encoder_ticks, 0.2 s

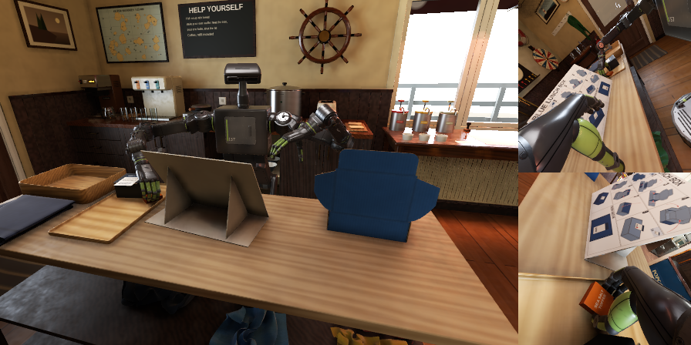R joints 68 68 -70 101 93 -55 -28, 496 -292 25, 8 -6 -99, 59 81 0, 45, tips 16 15 124, 21 75 125, 4 75 125, -13 74 121, -27 71 109. L joints 50 68 -20 107 118 -87 -37, 393 270 190, 5 -20 -98, -24 95 -20, 96, tips 15 12 123, 21 -106 124, 4 -107 125, -13 -107 121, -28 -104 102. Torso joints 326. Base. Camera 1412 355 518, -92 -18 -36, -19 98 -1
2825,2826,1248,3196,3106,1424,1727,45,16,15,124,21,75,125,4,75,125,-13,74,121,-27,71,109,2616,2818,1822,3266,3389,1056,1621,96,15,12,123,21,-106,124,4,-107,125,-13,-107,121,-28,-104,102,326,0,0,2048

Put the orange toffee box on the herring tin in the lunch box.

2833,2826,1253,3197,3110,1412,1731,31,15,27,122,21,69,124,4,70,124,-12,73,122,-27,71,109,2615,2819,1822,3266,3389,1056,1621,96,15,13,123,21,-106,124,4,-107,125,-13,-107,121,-28,-104,102,326,0,0,2048
